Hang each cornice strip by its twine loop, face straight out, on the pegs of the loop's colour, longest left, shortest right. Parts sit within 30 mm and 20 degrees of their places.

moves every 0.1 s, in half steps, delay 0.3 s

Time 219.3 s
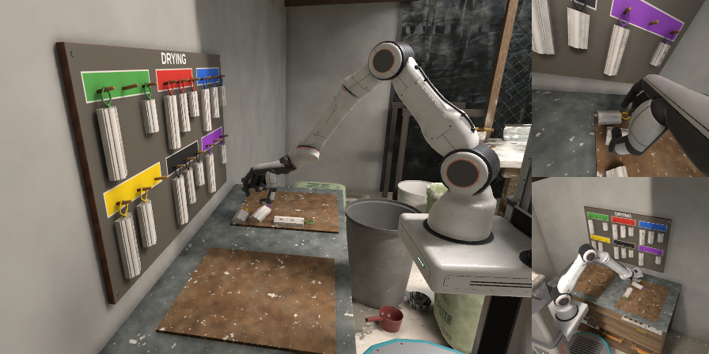C519 R487630555470595488422483560033t521529660i522604662m509562606r486557594l469555584e587503497

R507516519511486479500
R506516517511484479500
R503518514510486481500
R503522512510488483500
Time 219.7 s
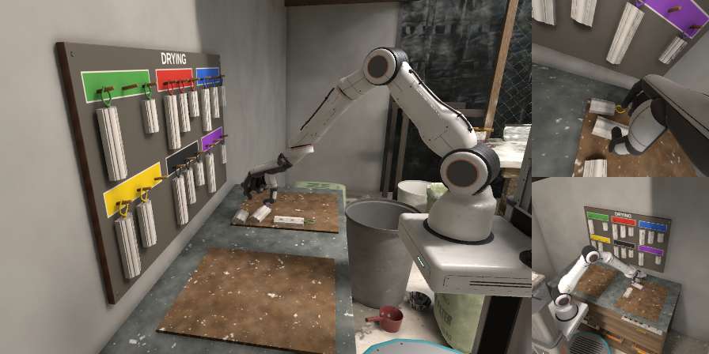C519 R490635561487599494413491549033t521529660i522604662m509562606r486557594l469555584e585506500

R504520507507492488500
hold
hold
hold
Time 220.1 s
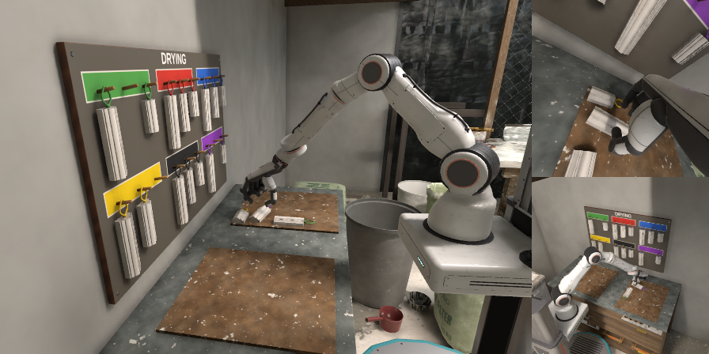C519 R491639565499600500409499541033t521529660i522604662m509562606r486557594l469555584e582510501

hold
hold
R502498493
hold
R501498496
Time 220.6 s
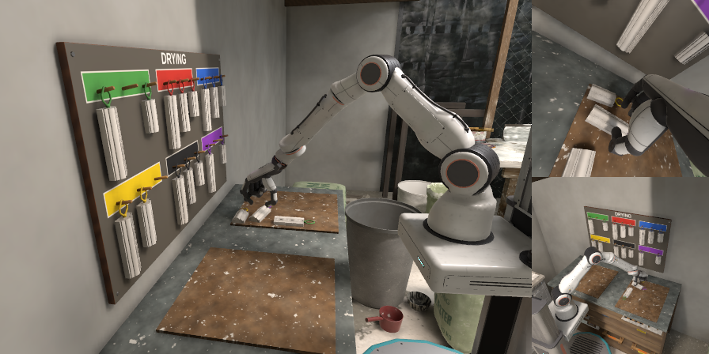C519 R491639565499600500409499541033t521529660i522604662m509562606r486557594l469555584e582510501

hold
hold
R507504494500498500500
R512514489
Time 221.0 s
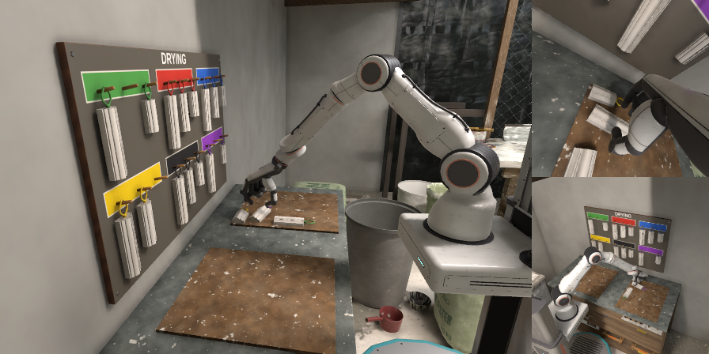C519 R491640564499600500409499541033t521529660i522604662m509562606r486557594l469555584e581510501

R510526489500498500500
R507534494
R505532497
R504524499500500500500
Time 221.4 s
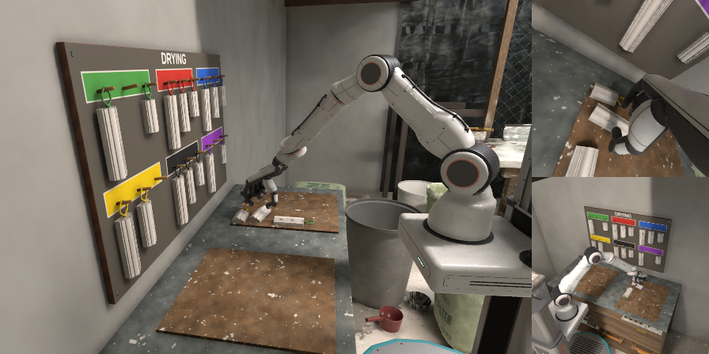C519 R492642563500600500408500540033t521529660i522604662m509562606r486557594l469555584e581511501

R507512496
R509502496
R503502497
R496504501
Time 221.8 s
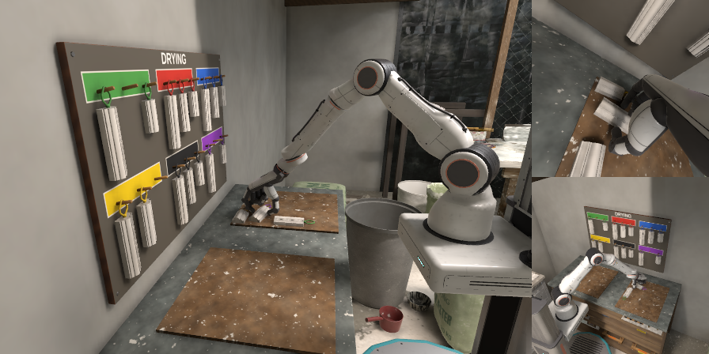C519 R493649562500600500408500539033t521529660i522604662m509562606r486557594l469555584e580513503

R496504501
hold
hold
R501500498t502506495i501495495
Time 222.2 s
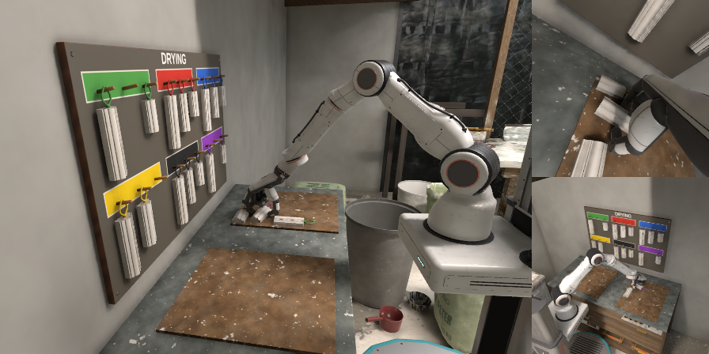C519 R493650562500600500408500539032t521529660i522604661m509562606r486557594l469555584e579514503

R501502498t503512495i502489495
R501502498t501500499i500501501
R501502498t499500500i500500502m500500498r500500499l501500499
Rt499504499i500496500m500499495r500500496l501501496
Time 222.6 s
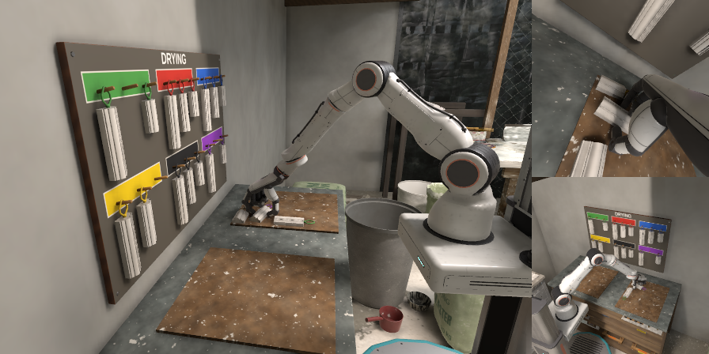C519 R493650562500600500408500539025t523534656i523599658m509562606r486557594l469555584e579514503

R501504498t500508498i501493498
Rm500500495r500500496l501501496
Rt501507498i501493498m500500495r500500496l501501497
Rr500501496l501501497
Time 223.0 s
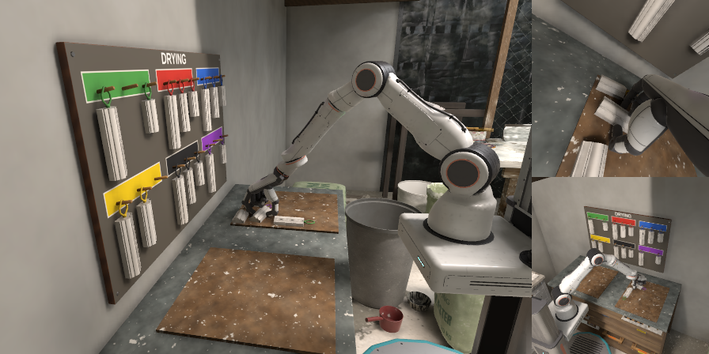C519 R492650562500600500408500539025t522534656i523599659m509561601r486557590l470556581e579515504

Rt501506498m500500496r500501496l500501497
R503498497m500500496r500501496l500501497
R500482498504496501500
R496462499507494504500t501508497i501492495m500501496r500501496l500501497
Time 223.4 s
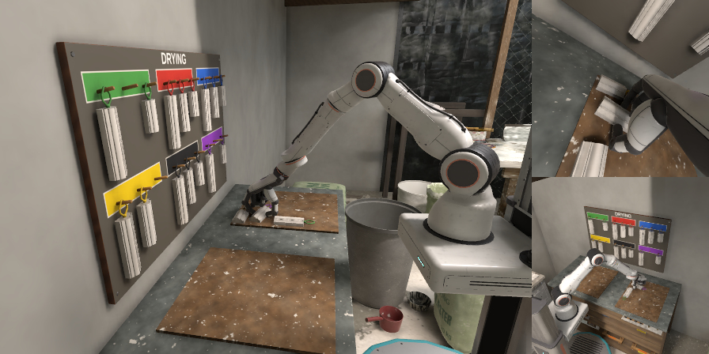C519 R492651562500600500408500539024t523535656i523599658m509562596r486558586l470557577e579515504

R494448499512490507500
R494450499516486508500
R494458499519484510500t501508497i501493497m500502498r499502498l500501499
R492460502521482511500
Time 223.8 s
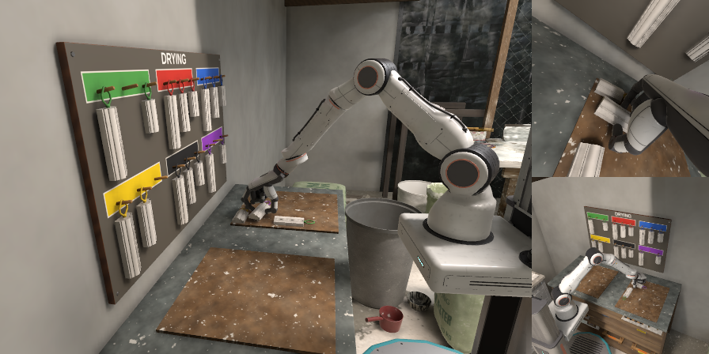C519 R491644563497600505407495535025t523535656i524598657m509563591r486559581l469559573e581511501

R492462502523480511500
R491458504524480513500
R491458504526478514500
R491460504528478514500
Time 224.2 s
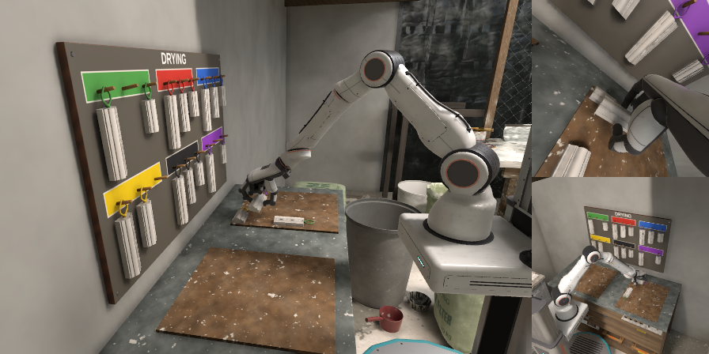C519 R489636564488597520404484521026t523535655i524599656m509564589r485560579l469560572e584506499

R491462504528478514500
R491464506526476514500
R491464506526476514500
R491468504528476514500
